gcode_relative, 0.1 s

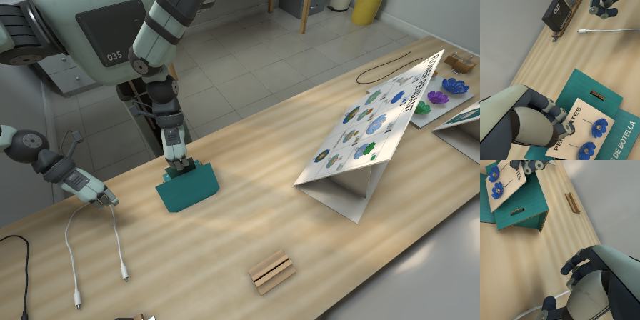R 367 -206 81, 1 0 -100, 85 53 0, 22, tips 13 16 91, 14 64 91, 6 36 62, -8 34 56. L 360 -10 93, -9 -1 -100, -96 28 9, 0, tips 13 -37 104, 17 -46 105, 4 -43 104, -10 -40 102. Base. Camera 764 -5 608, -52 24 -82, 47 88 -5

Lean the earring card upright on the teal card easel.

T1 G91 G1 X0.0 Y0.0 Z0.0 A0.0 B0.0 C0.0 S21.9
T2 G91 G1 X0.8 Y0.2 Z-0.2 A0.0 B0.0 C0.0 S0.1
